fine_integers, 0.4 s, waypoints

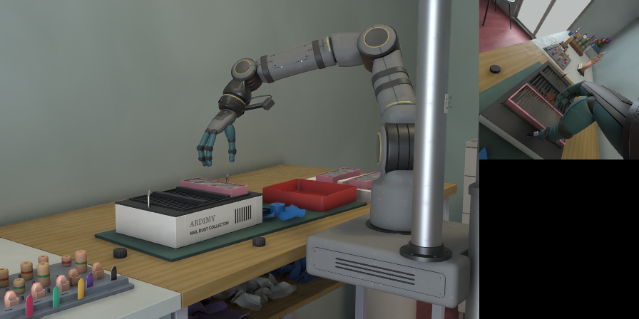R 464 105 153, 0 0 -100, 9 100 0, 63, tips 12 2 105, 18 77 105, 4 77 106. Base. Camera -517 1225 385, 63 -76 -15, -77 -63 -1
46358,10512,15337,-1489,-31333,40,6258,1246,167,10455,1806,7672,10536,380,7698,10556,0,0,0

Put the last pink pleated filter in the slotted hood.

46734,12547,12886,-632,-31395,0,6317,1229,180,10456,1802,7693,10534,383,7735,10558,-3,1,1
